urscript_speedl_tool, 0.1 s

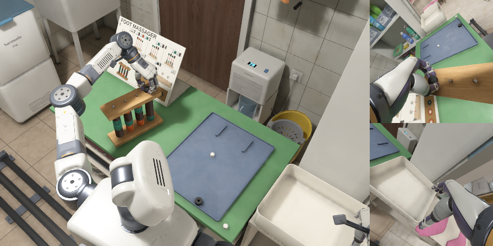R 484 914 371, 0 100 0, 48 0 88, 96, tips 15 -12 123, 21 106 124, 4 106 125, -13 107 122, -28 104 102. L -155 972 1017, 0 100 0, -90 0 43, 19, tips 21 -29 124, 24 -63 125, 6 -63 125, -10 -43 56, -22 -42 50. Base. Camera 1186, 0 76 65, 100 0 0

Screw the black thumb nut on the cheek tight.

speedl(in_tool([0.000, 0.000, 0.000, 0.00, 0.00, 0.00]), a=5) # right
rq_move(0) # right
set_thumb([0.000, 0.000, 0.000]) # right
set_index([0.000, 0.000, 0.000]) # right
set_middle([0.000, 0.000, 0.000]) # right
set_ring([0.000, 0.000, 0.000]) # right
set_little([0.000, 0.000, 0.000]) # right
speedl(in_tool([0.000, 0.000, 0.000, 0.00, 0.00, 0.00]), a=5) # left
rq_move(245) # left
set_thumb([0.000, 0.000, 0.000]) # left
set_index([0.000, 0.000, 0.000]) # left
set_middle([0.000, 0.000, 0.000]) # left
set_ring([0.000, 0.000, 0.000]) # left
set_little([0.000, 0.000, 0.000]) # left
set_base([0.000, 0.000, 0.00])
